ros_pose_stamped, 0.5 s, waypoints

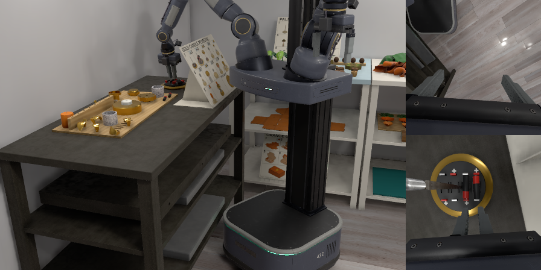R 184 -608 71, -20 -8 -98, -34 94 0, 17. L 311 439 328, 0 0 -100, 9 100 0, 110. Base. Camera 1411 1241 581, -57 -74 -35, -79 61 -3
right_pose: {position: {x: 0.1845, y: -0.6076, z: 0.0711}, orientation: {x: 0.173, y: -0.979, z: 0.020, w: 0.107}}
right_gripper: {position: 0.0167}
left_pose: {position: {x: 0.3106, y: 0.4388, z: 0.3285}, orientation: {x: -0.046, y: -0.999, z: 0.000, w: 0.002}}
left_gripper: {position: 0.1100}
base: {forward: 0.0000, left: 0.0000, turn_left: 0.000}

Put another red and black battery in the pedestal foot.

right_pose: {position: {x: 0.3230, y: -0.4636, z: 0.0892}, orientation: {x: 0.367, y: -0.924, z: 0.042, w: 0.101}}
right_gripper: {position: 0.0247}
left_pose: {position: {x: 0.3109, y: 0.4392, z: 0.3283}, orientation: {x: -0.046, y: -0.999, z: 0.001, w: 0.002}}
